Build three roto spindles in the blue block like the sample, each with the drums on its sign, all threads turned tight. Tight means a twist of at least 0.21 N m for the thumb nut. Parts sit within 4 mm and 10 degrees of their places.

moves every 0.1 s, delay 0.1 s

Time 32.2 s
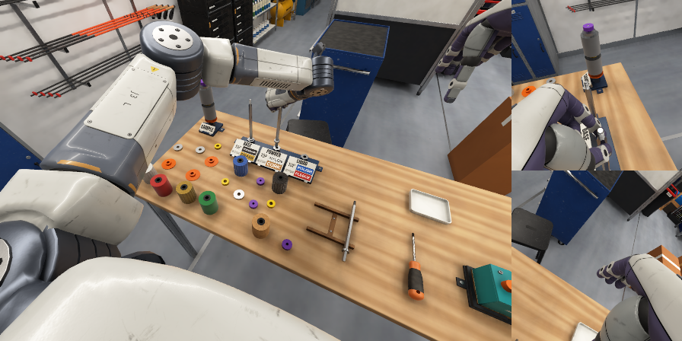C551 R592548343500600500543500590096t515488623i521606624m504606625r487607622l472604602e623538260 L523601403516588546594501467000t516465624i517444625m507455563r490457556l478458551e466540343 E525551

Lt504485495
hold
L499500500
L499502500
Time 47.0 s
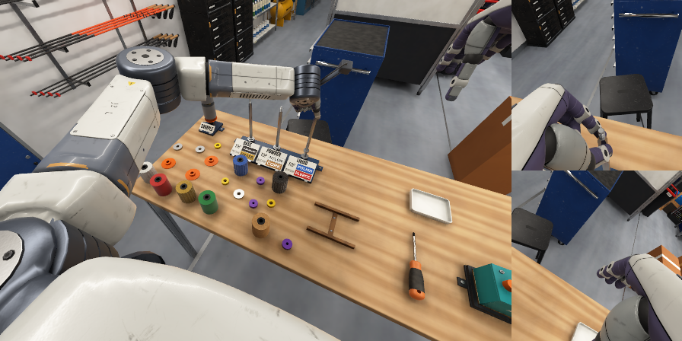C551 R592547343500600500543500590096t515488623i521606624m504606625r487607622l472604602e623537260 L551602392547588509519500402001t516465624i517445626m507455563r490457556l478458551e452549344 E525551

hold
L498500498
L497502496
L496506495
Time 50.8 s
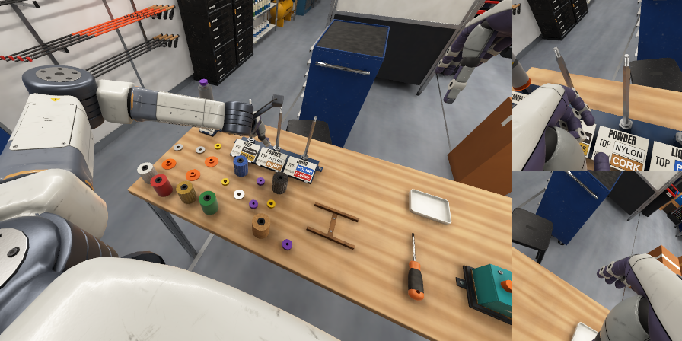C551 R592548343500600500543500590096t515488623i521606624m504606625r487607622l472604602e623538260 L508617380545589511522500403021t516479606i517429607m506457573r490460566l479461559e413554334 E525551

L451525508500498501500
L452524508
L451524507500499501500e475502479
L451524507500498501500e478500480
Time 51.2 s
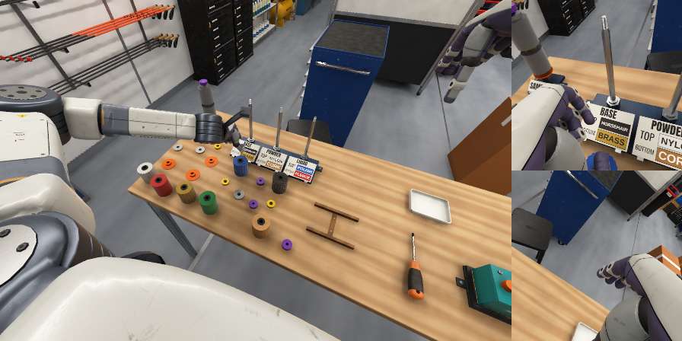C551 R592548343500600500543500590096t515488623i521606624m504606625r487607622l472604602e623538259 L487627383544589511524500403021t516478606i517428608m506457574r490460566l479461560e399557325 E525551

L451524508500498501500
L452525508
L452525507500499501500
L452525507500498501500
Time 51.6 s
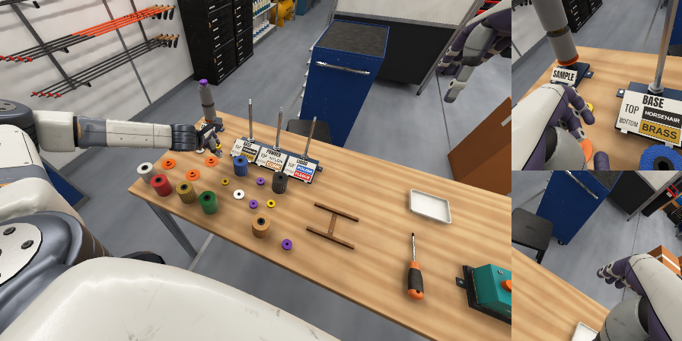C551 R592548343500600500543500590096t515488623i521606624m504606625r487607622l472604602e623538260 L466638387542590512526500404021t516478606i517428608m506457574r490460566l479461560e390558316 E525551

L455523507500498501500
L465520506
L478516505499499501500
L490511503
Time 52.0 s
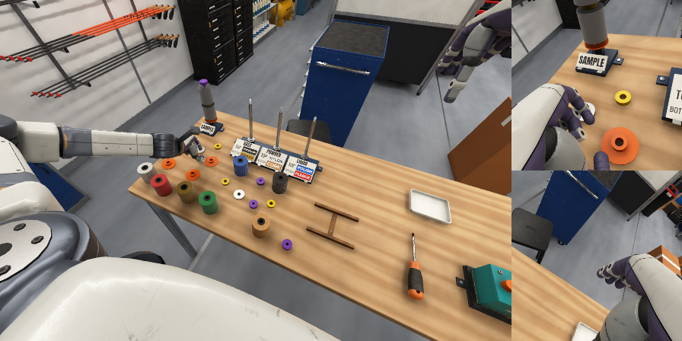C551 R592548343500600500543500590096t515488623i521606624m504606625r487607622l472604602e623538260 L448648389541590512528500404021t516478606i517428608m506457574r490460566l479461560e386559311 E525551

L499506502
hold
L501500500
hold
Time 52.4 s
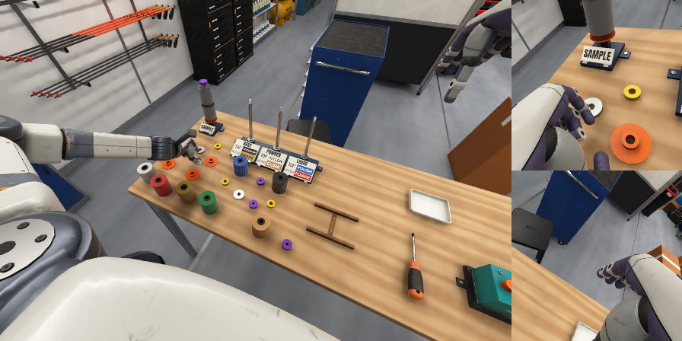C551 R592548343500600500543500590096t515488623i521606624m504606625r487607622l472604602e623538260 L445651390540591512529500404021t516478606i517428608m506457574r490460566l479461560e386560312 E525551

hold
L505504501
L511509503
L517516505e515508516
L520520507501500500500e519511519
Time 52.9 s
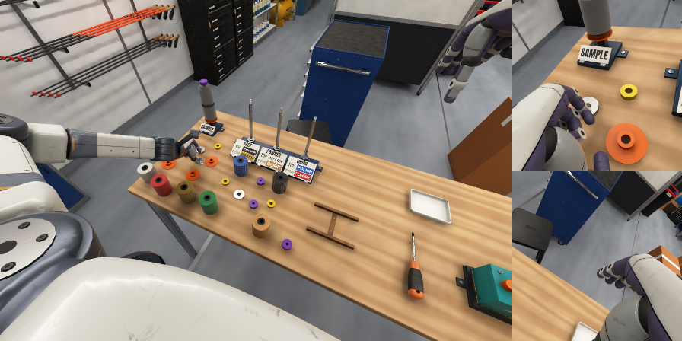C551 R592548343500600500543500590096t515488623i521606624m504606625r487607622l472604602e623538260 L447653391540591512529500404021t516478606i517428608m506457574r490460566l479461560e388561314 E525551

L518519506e517511516
L512516504
L506511502
L503507500
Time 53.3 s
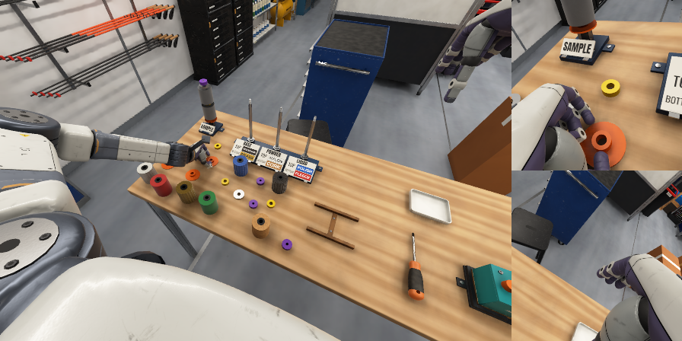C551 R592548343500600500543500590096t515488623i521606624m504606625r487607622l472604602e623538259 L454660393540591513529500404021t516478606i517428608m506457574r490460566l479461560e394565320 E525551

hold
hold
hold
Lt501497500i500504500
L500501500t501495500i500505500
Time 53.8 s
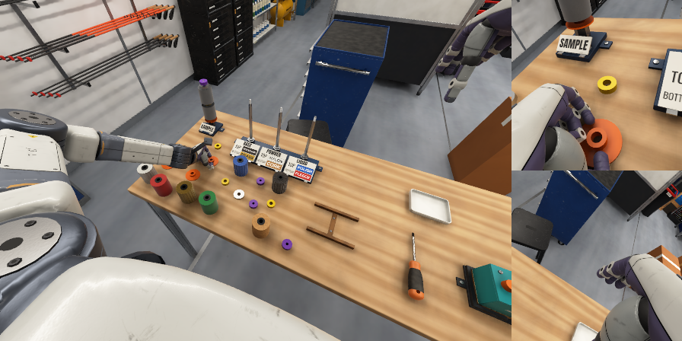C551 R592548343500600500543500590096t515488623i521606624m504606625r487607622l472604602e623538260 L455662393540591513529500404021t516478606i517428608m506457574r490460566l479461560e396566321 E525551

Li500505500
Li501505500
Li501505500
Lt500499500i501505500
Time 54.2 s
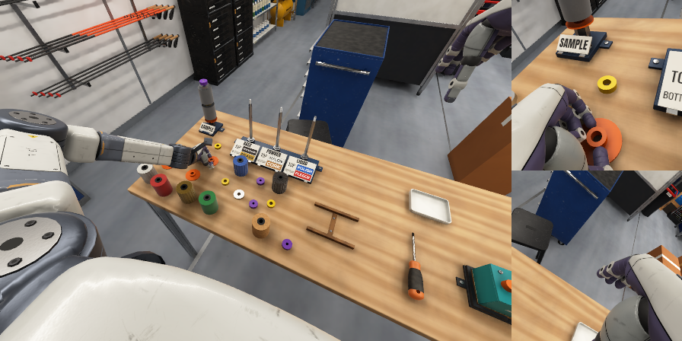C551 R592548343500600500543500590096t515488623i521606624m504606625r487607622l472604602e623538260 L455662393540591513529500404013t518473606i518434608m506457574r490460566l479461560e396566321 E525551

Lt500498500i500505500
Lt500497500i500499500
Lt499500500i500501499
Lt500497499i501504498m500500498r500499498l500500498
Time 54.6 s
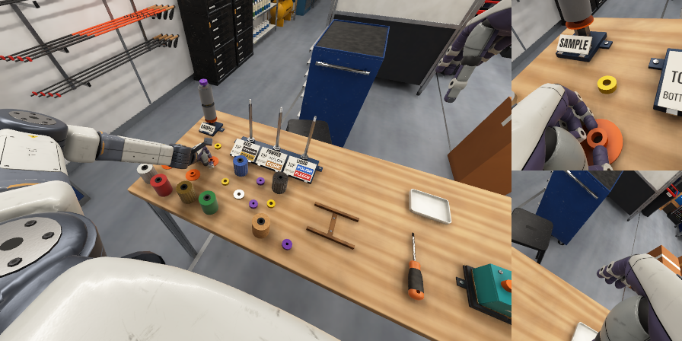C551 R592548343500600500543500590096t515488623i521606624m504606625r487607622l472604602e623538260 L455662393540591513529501404010t518472606i518436608m506457574r490460566l479461560e396566321 E525551

Lt500495498i501508497m500500497r500500497l501500497
Lt500494498i501508497m500500497
Lt500494498m500500497r500500497l501499497
L500498500t500496499i501506498m500500497r500500497
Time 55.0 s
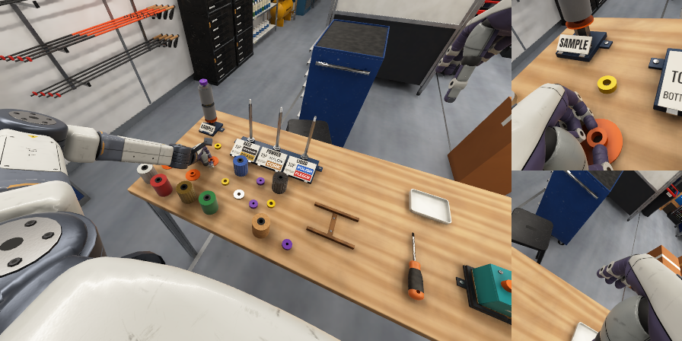C551 R592548343500600500543500590096t515488623i521606624m504606625r487607622l472604602e623538260 L455662393540591513529500404009t518471606i518437608m506457571r490460564l479461557e396566321 E525551

L500494501t500498499i501505499m500500497l500500498
L503484503500501500500i501505498m500500497r500500497l500500498
L507472506500503500500m500500497l500500498
L514462511500506500500l500499498
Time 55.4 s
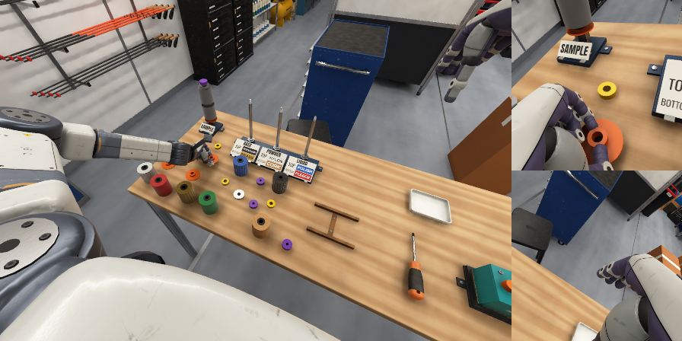C551 R592548343500600500543500590096t515488623i521606624m504606625r487607622l472604602e623538259 L456657394540591512528500404009t518471607i518437608m506456568r490460560l479460554e395565320 E525551

L519457515500508500500m500499498r499499499e503478506
L523454518500509500500e506478508
L525453520500509500500e508479509
L524454519499509500500t499498499r500499499
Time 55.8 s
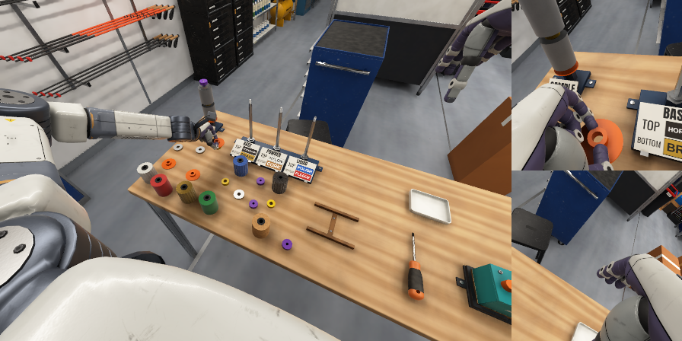C551 R592548343500600500543500590096t515488623i521606624m504606625r487607622l472604602e623538260 L463641400542591508518501402009t518471607i518437608m506456565r490459559l479459553e395556322 E525551

L524453519500510500500
L524453519500510500500
L524453520500510500500
L525453520500510500500e519480512
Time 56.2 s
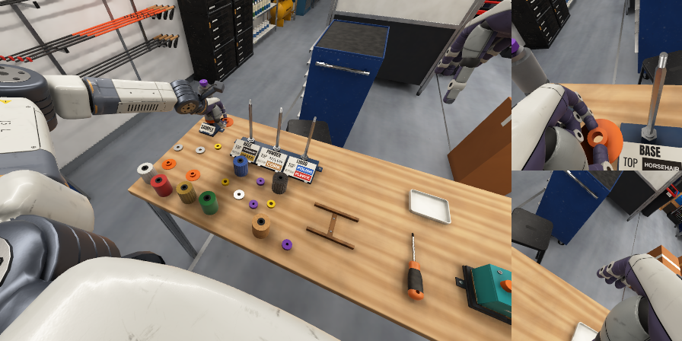C551 R592549343500600500543500590096t515488623i521606624m504606625r487607622l472604602e623538260 L475619409542591501503500400009t518471607i518437608m506455565r490458558l479459553e400549326 E525551

L524454519500510500500
L522460516500508500500
L520469512500506500500
L515483506500504500500
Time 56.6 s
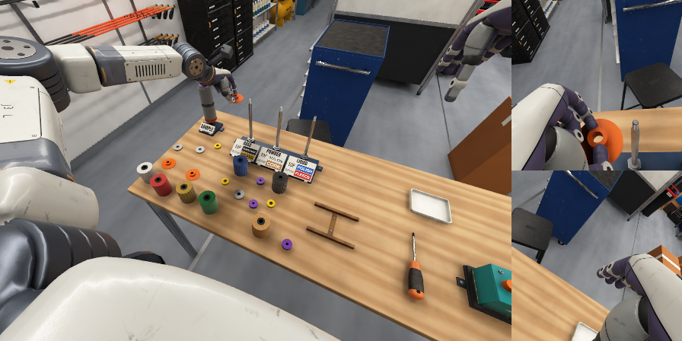C551 R592548343500600500543500590096t515488623i521606624m504606625r487607622l472604602e623538260 L484600416542591496490500401009t518471607i518437608m506455565r490458558l479459553e408541331 E525551

L509492503
L504498501
L501500500
hold
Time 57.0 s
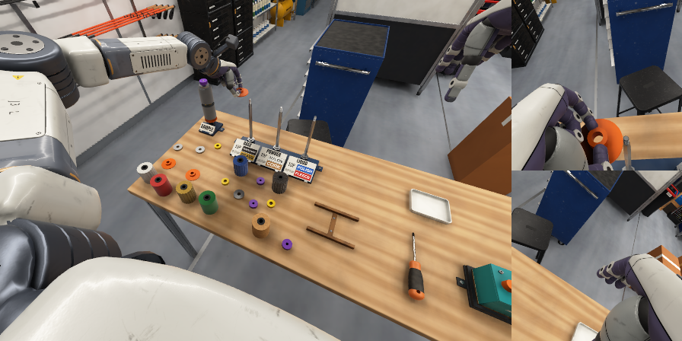C551 R592548343500600500543500590096t515488623i521606624m504606625r487607622l472604602e623538260 L488597417542591495487500401009t518471607i518437608m506455565r490458558l479459553e411540333 E525551

hold
L505503499
L512506498
L518508498
L520508498
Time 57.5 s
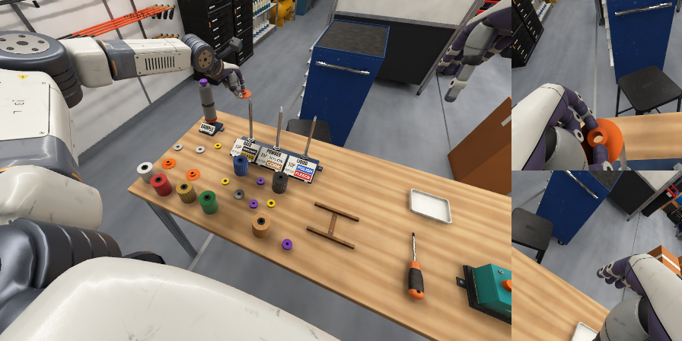C551 R592548343500600500543500590096t515488623i521606624m504606625r487607622l472604602e623538260 L491599416542591495487500401009t518471607i518437608m506455565r490458558l479459553e413540333 E525551

L515508498
L508510499
L503515500e505503503
L500521500e505503503
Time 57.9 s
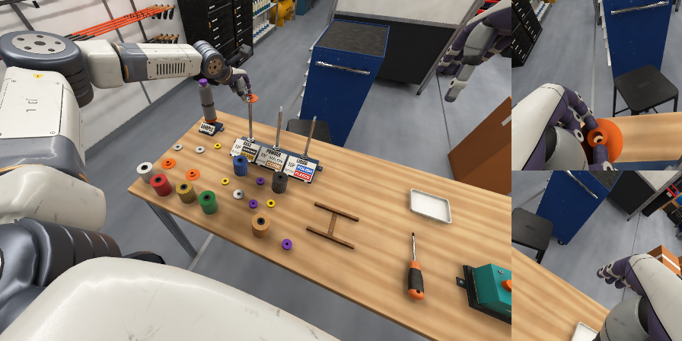C551 R592548343500600500543500590096t515488623i521606624m504606625r487607622l472604602e623538260 L496603416542591495487500401009t518471607i518437608m506455565r490458558l479459553e416541336 E525551

L500532500
L500544500
L500550500
L500552501
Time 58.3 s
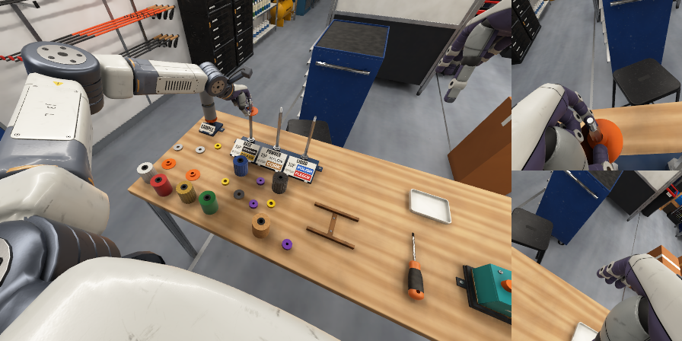C551 R592548343500600500543500590096t515488623i521606624m504606625r487607622l472604602e623538260 L497618416542591495487500401009t518471607i518437608m506455565r490458558l479459553e419545337 E525551

L500552501e515522506
L500550500e515524505
L500545500e511528502
L499539500
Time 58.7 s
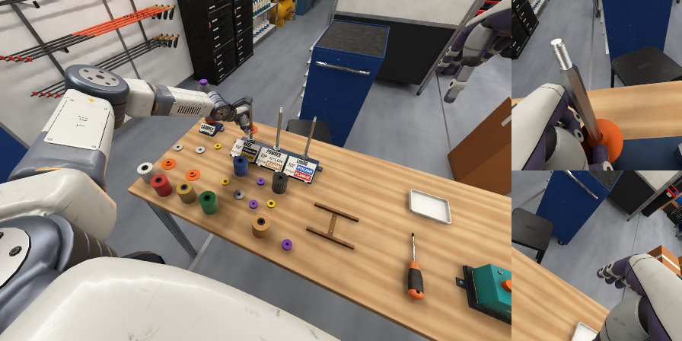C551 R592548343500600500543500590096t515488623i521606624m504606625r487607622l472604602e623538260 L497640416542591495487500401009t518471607i518437608m506455565r490458558l479459553e425556340 E525551

L499526500
L499512501
L500503500
Lt499498498
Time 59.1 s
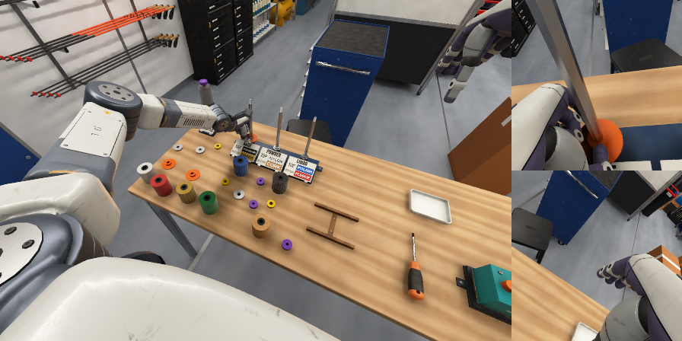C551 R592548343500600500543500590096t515488623i521606624m504606625r487607622l472604602e623538259 L496649416542591495487500401009t518471607i518437608m506455565r490458558l479459553e428564340 E525551

L500500500
hold
hold
Li501504499
